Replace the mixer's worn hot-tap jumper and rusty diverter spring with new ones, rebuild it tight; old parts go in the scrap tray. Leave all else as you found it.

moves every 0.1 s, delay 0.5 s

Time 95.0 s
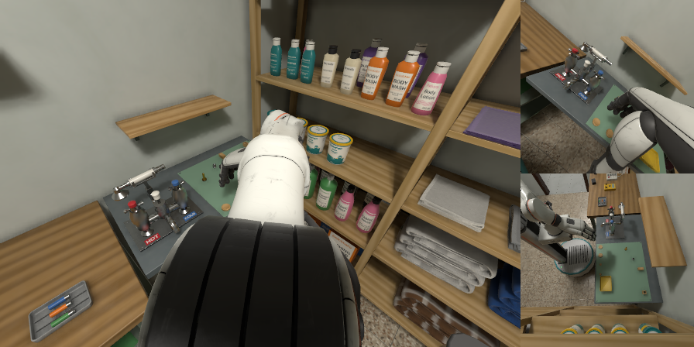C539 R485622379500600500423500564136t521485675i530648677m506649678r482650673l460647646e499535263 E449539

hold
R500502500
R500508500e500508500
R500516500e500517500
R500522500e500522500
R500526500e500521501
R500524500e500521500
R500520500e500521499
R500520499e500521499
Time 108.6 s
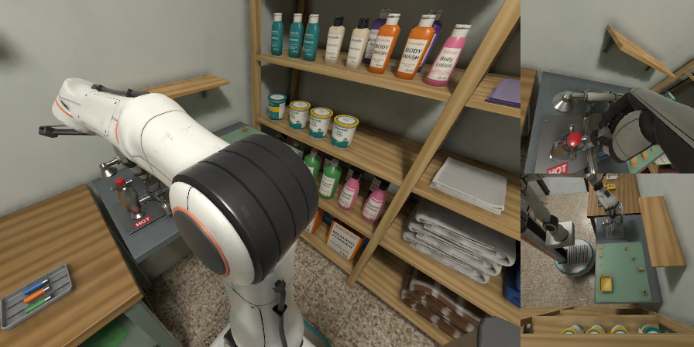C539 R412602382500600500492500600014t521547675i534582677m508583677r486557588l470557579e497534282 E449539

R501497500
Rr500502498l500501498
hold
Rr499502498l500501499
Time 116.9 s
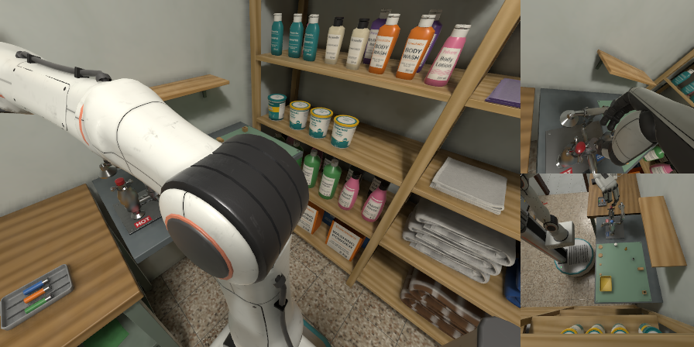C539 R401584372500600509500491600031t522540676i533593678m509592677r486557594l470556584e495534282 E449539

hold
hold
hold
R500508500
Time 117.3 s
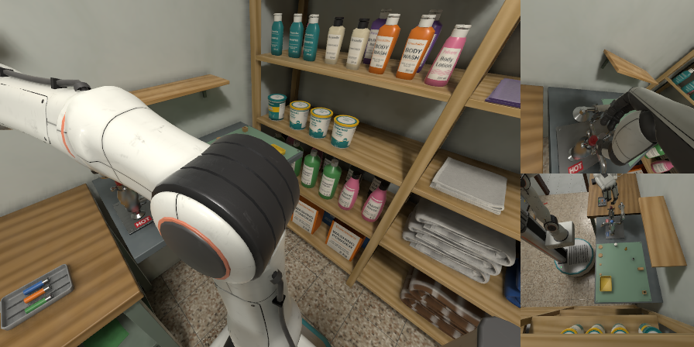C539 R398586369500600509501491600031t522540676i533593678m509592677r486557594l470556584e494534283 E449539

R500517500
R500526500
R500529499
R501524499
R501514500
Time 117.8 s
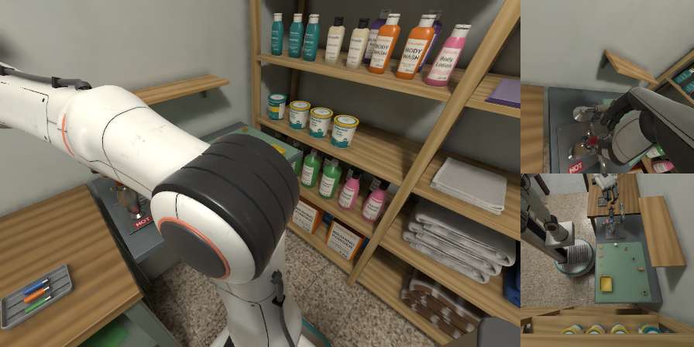C539 R398587369500600509501491600031t522540676i533593678m509592677r486557594l470556584e494534283 E449539

hold
hold
hold
Rt500504500i500496500m500496500
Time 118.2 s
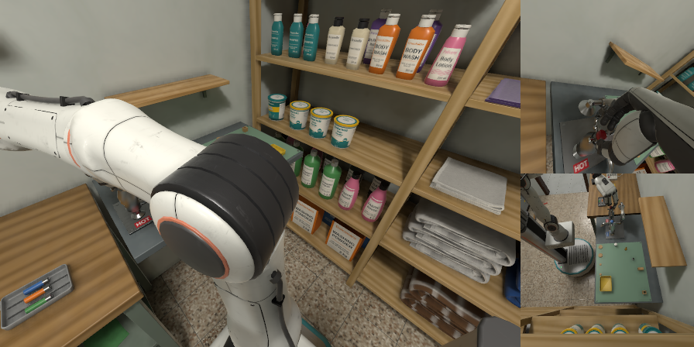C539 R398599369500600509501491600031t522540676i533593678m509592677r486557594l470556584e494534283 E449539

hold
R501500499i500496500m500501500
Rt500503500i500501500
hold
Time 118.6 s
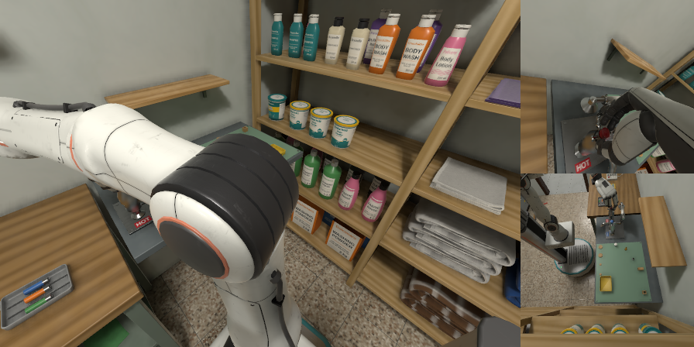C539 R398600369500600509501491600031t522540676i533593678m509592677r486557594l470556584e494534283 E449539

R501500500t500503500
Rt499498500
Rt500504499i500496499m500497499r500500499l500500499
Rr500501497l500500498
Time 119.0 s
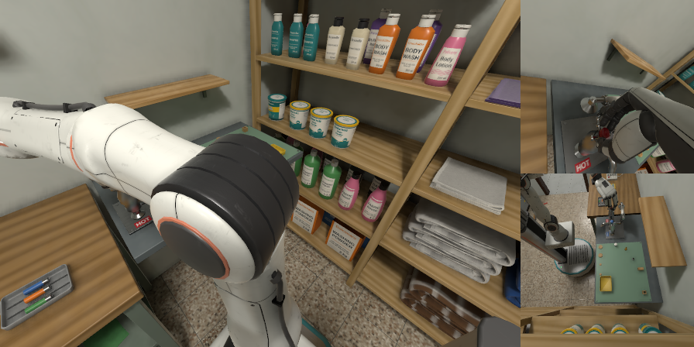C539 R398600369500600509501491600025t522545676i534590678m509592678r486557594l470556584e494534283 E449539

hold
Rr500501497l500500498
hold
hold
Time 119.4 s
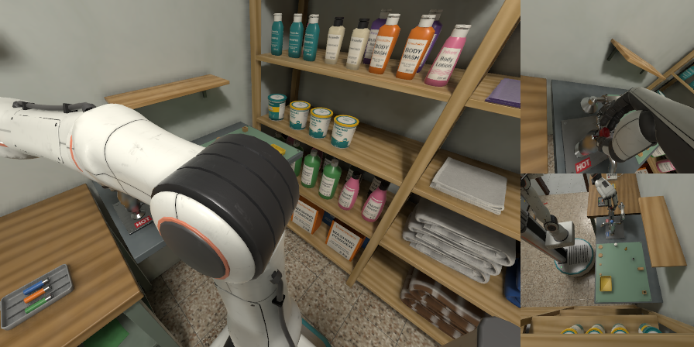C539 R398600369500600509501491600025t521545676i534591678m509592677r486557594l470556584e494534283 E449539

hold
hold
hold
hold
hold
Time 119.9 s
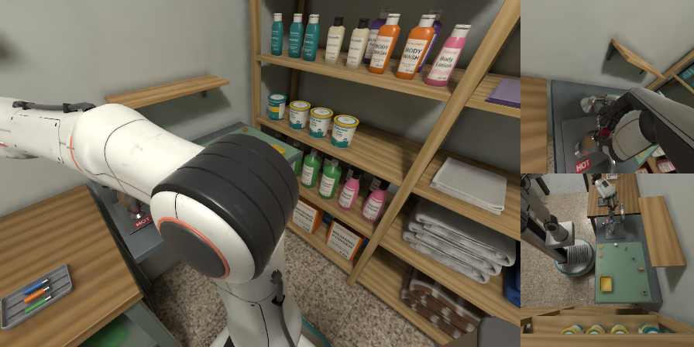C539 R398600369500600509501491600023t522546676i534590678m509591677r486558590l469556581e494534283 E449539

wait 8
R501498500
R501496500
R501495500t500504499
R501495500t500505499m500499500
R501495501t500506499i500499500r500500499l501501499
R501495501t500507499i499498500m500498500
Rt501508498i499497500m500497500r500500498l501501498
Rt501510497i500497499m500497499l500500499
R501499501t501510497i500497499m500497499l500500499
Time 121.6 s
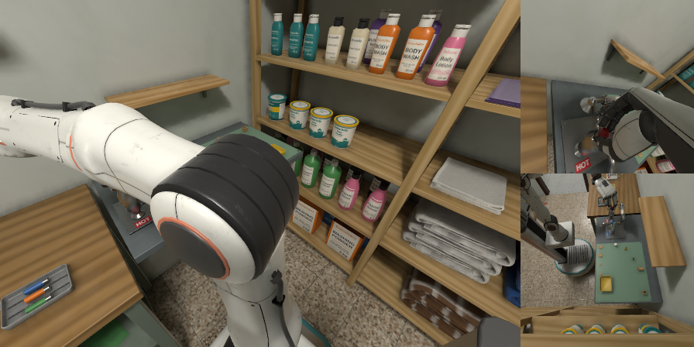C539 R398599369500600509501491600020t522547676i534588677m509590677r486558590l469556581e494534283 E449539

R501499500
Rt500504499i500501501m500501501
R501500501i500501501r500500501l500500501
Rt500502500
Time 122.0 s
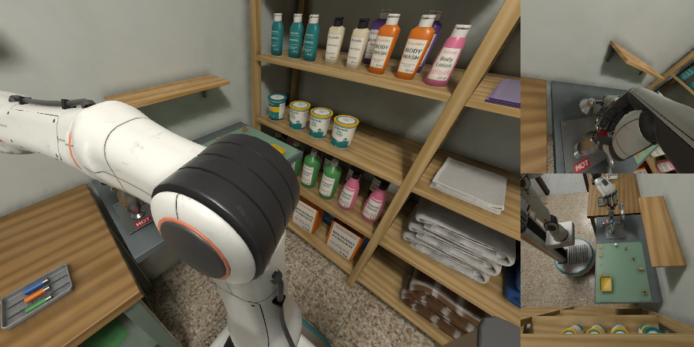C539 R398598369500600509501491600016t522549676i533585677m509587677r486558588l470557580e494534283 E449539

Rt500503499i500499500
hold
Rt500499500i500502500m500502500r500500502l501499502
Rt500494501i500506501m500504501r500500503l500500502
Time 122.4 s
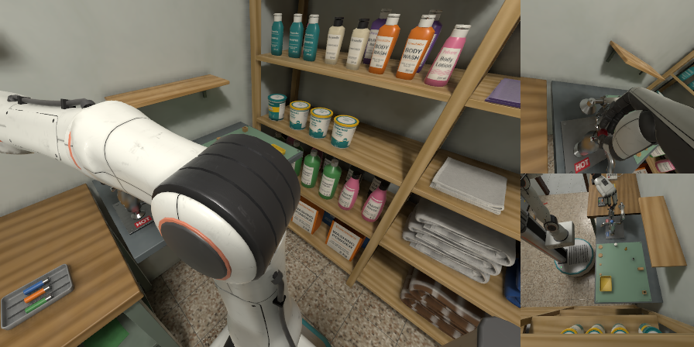C539 R398598369500600509501491600014t522550676i533585677m509586677r486558588l469557580e494534283 E449539

Rt500491501i501508501m500505501l500500502
Rt500492501m500504501r499500503l500500502
hold
Rr500499502l501499502
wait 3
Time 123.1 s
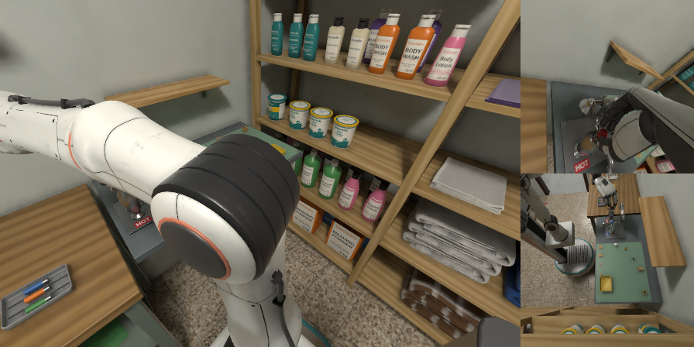C539 R398598369500600509501491600027t521543677i534591678m509591678r486558592l469556583e494534283 E449539

R501502502
R501505503
R501507502
R501505500
R501502500
R501500500
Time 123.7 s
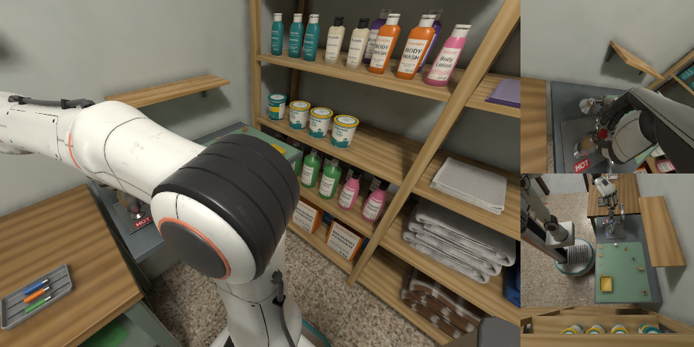C539 R398598369500600509501491600031t521540677i534593678m509592678r486557594l470555585e494534283 E449539

hold
hold
Rt500507500i500494500m500495500
hold
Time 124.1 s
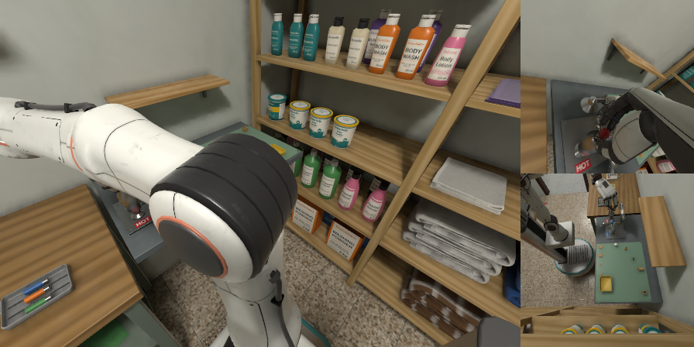C539 R398601370500600509501491600031t521540677i534593678m509592678r486557594l470555585e494534283 E449539

Rt500507500i499499500m500499500
Rt501515495i499494497m499492496r500501498l500501498
Rt503530489i498487495m499484493r500500496l501500496
Rt504541483i497480493m499478490r500500496l501501496
Rt504540483r500500496l501501496
Ri497479493m499477490r500500496l501501496
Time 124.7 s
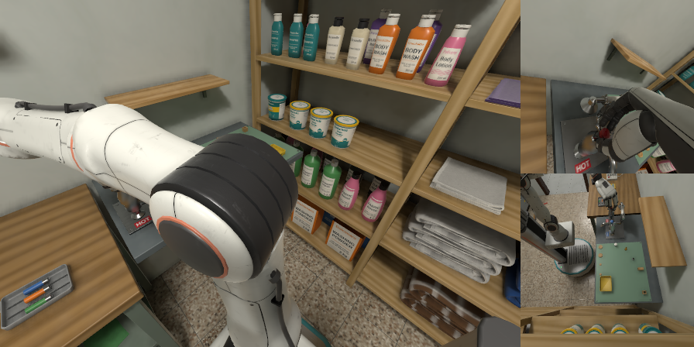C539 R398600370500600509501491600026t522543678i534589679m509591679r486557594l470555585e494534283 E449539

Rm499481492r500500496
Rt503537484i498486495m499486494r500501496l500501497
Rr500501496l500501497
R502500502
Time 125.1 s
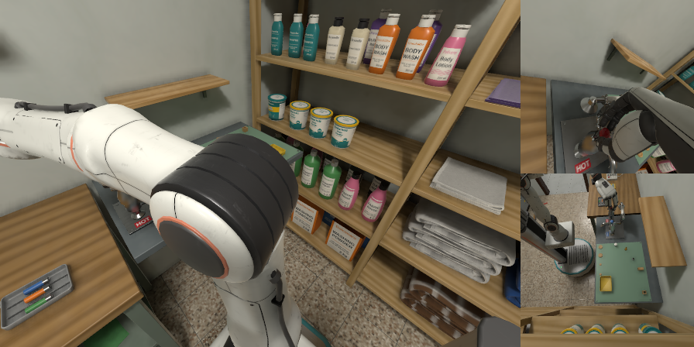C539 R398600370500600509501491600020t522547676i533588678m509588677r486557589l470556580e494534283 E449539

R502499502t502537484r499501496l500501497
R502497502
R502496502
R502494502r500502498l500501499
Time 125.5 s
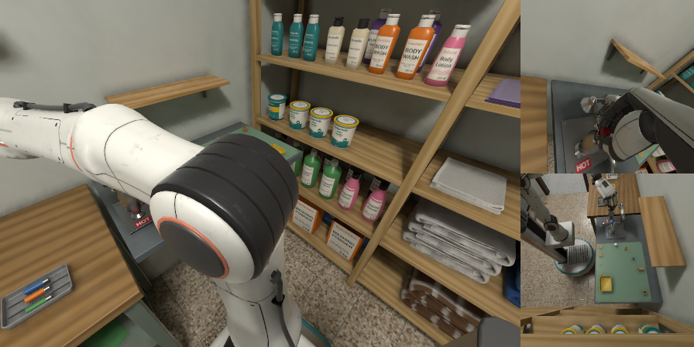C539 R398600369500600509501491600012t523549675i533582676m508584676r486558584l470558576e494534283 E449539

R502493502
R502493502
hold
hold
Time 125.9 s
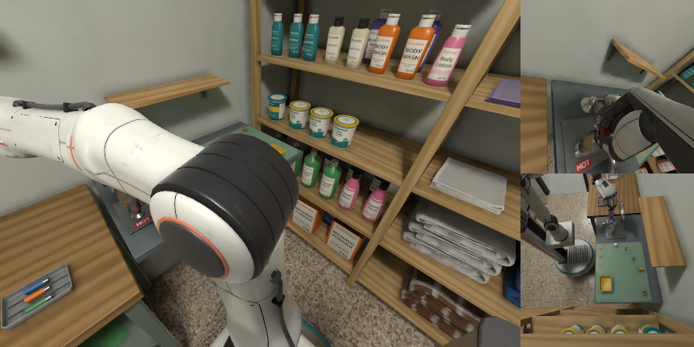C539 R398600369500600508501492600012t522550675i534582676m508584676r486558581l469559573e494534283 E449539

Rt502529488i498489496m500486494r499502499l500500499
Rt502524491i498492497m500489495
hold
Rl501500500
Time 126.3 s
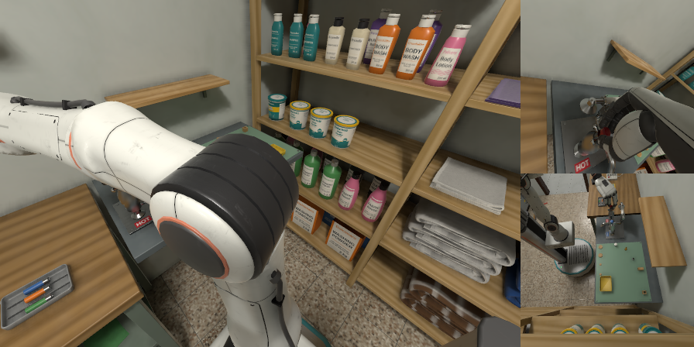C539 R398598369500600509501491600012t521551675i534583676m508585676r486560580l469560572e494534283 E449539

Rt501512497i499495499m500493498
Rt500499500i500499500m500499500l500500501
Rt500499500i500501500m500501500l499500500
Rt500499500m500501500l500499500
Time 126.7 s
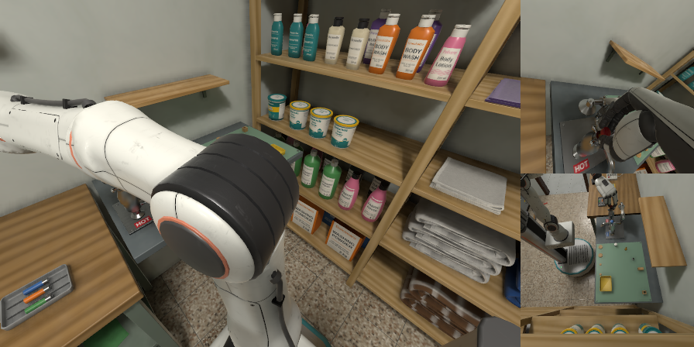C539 R398598370500600509501491600013t520551675i534583676m509587677r485562579l468560572e494534283 E449539

Rt500499500i500502500m500502500l501500500
Rt500498500i500503500m500502500l501500500
Rt501493500i500507500m500506500r500500504l501498504
Ri500506501m500504501r500497508
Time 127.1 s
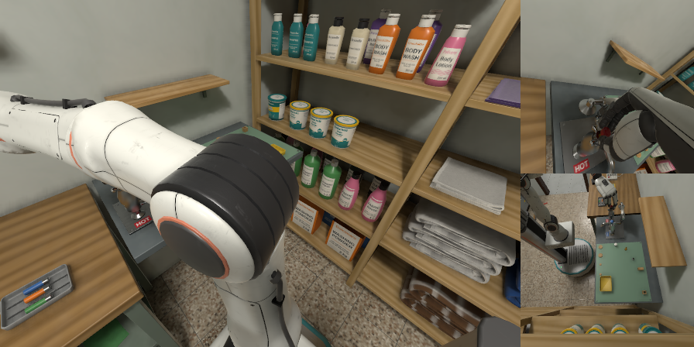C539 R398598370500600509501491600016t520548676i534584677m509588677r485562579l468560572e494534283 E449539

Rt501495501m500502500r501494507l502497508
Rm500499500r500497507l501500505
Rr500501505l501499503
Rt501500500i500501500r500501505l500500502
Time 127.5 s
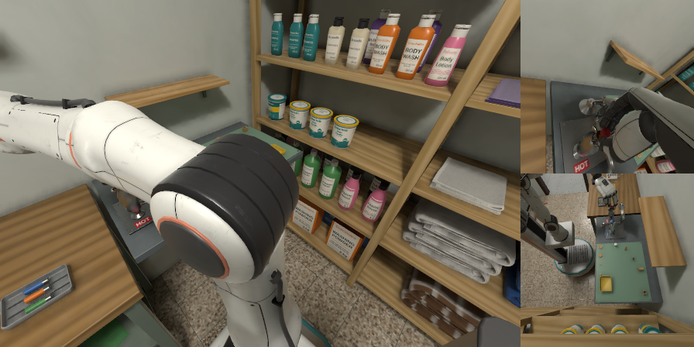C539 R398598370500600509501491600023t520545676i534588677m509591677r485562580l468559573e494534283 E449539

Rl500500502
Rl501500502
Rr500499502l501500502
R501501500l501500502
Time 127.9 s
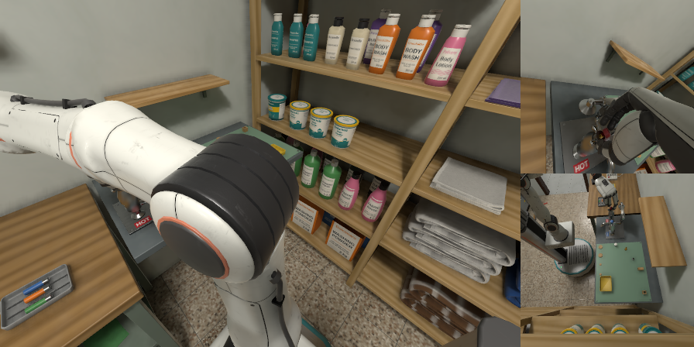C539 R398598370500600509501491600031t521540677i534592678m509593678r486558589l469557580e494534283 E449539

R501504501l500500502
R501507501l500499502
R501507500
R501505499m500499500
Rm500498500
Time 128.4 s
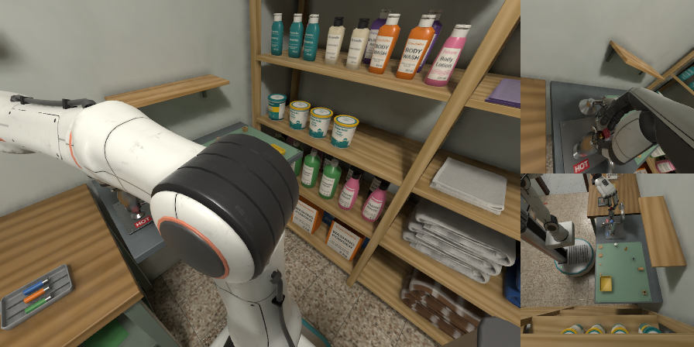C539 R398598370500600509501491600031t521540676i534593678m509593678r486557593l470556583e494534283 E449539

Rm500497500
hold
hold
Rm500496499
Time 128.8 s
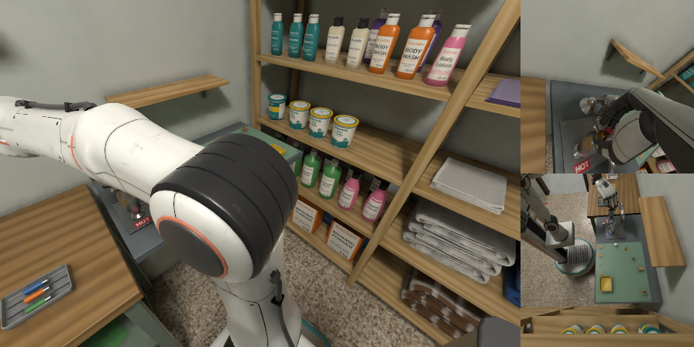C539 R398601370500600509501491600032t521540676i534593678m509595678r486557594l469555585e494534283 E449539

Rt500504500i500496500m500498499
hold
Rt500499500i500496500
Ri500496500m500499499
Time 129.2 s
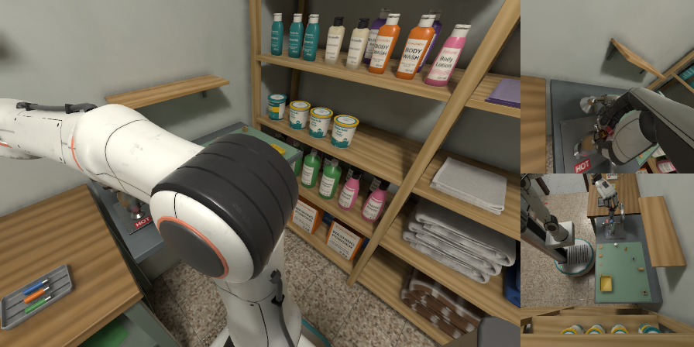C539 R398601370500600509501491600032t521540676i534593678m509594679r486557594l469555585e494534283 E449539

Ri500496500
Ri500496500
Ri500496500m500499500
Ri500496500
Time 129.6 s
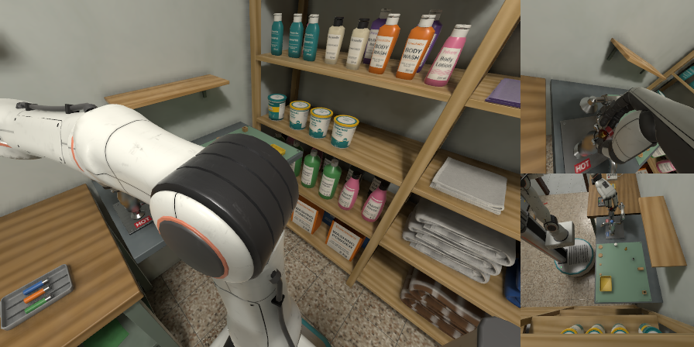C539 R398601370500600509501491600029t521542677i534589678m509595678r486557594l469555585e494534283 E449539

Ri500495500
Ri500495500
Rt501508499i499497499m500496499r500500499l501500499
Rt502524494i497490496m499489496r500501496l501501497
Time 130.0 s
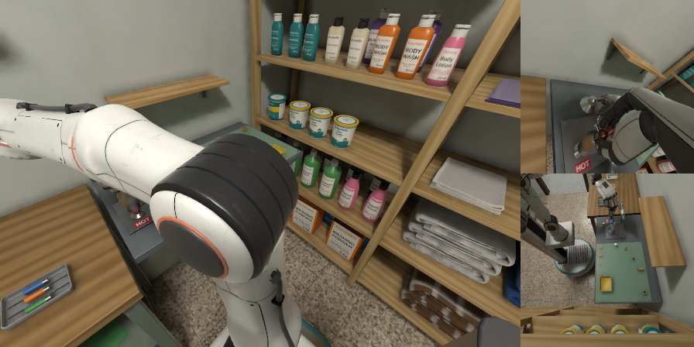C539 R398601370500600509501491600028t521540676i534584678m509595678r486557594l469555585e494534283 E449539

Rt504537486i496483492m499482492r500500496l501501496
Rt504539484i496481492m499479491r500500496l501501496
Ri497481492m499478491r500500496l501501496
Rt504526489i497486494m500494498r500500496
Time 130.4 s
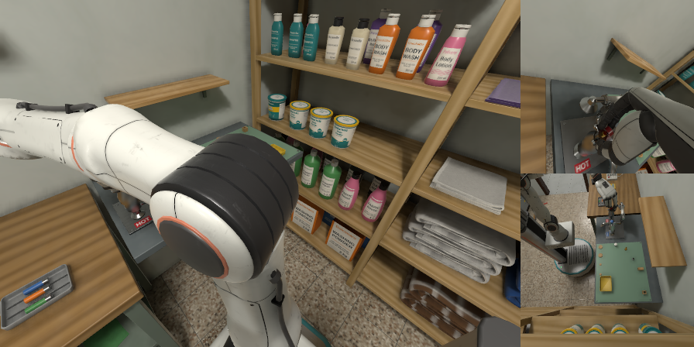C539 R398601370500600509501491600025t521541676i534581679m509595678r486557594l470555585e494534283 E449539

Rt505527489i497483493m500498501r500501496l500501497
Rt505528489i496482493m500498501r500501496l500501497
Rt505529488i496480492m500497500r500501496l500501497
Rt505530487i495479492m500495499r499501496l500501497
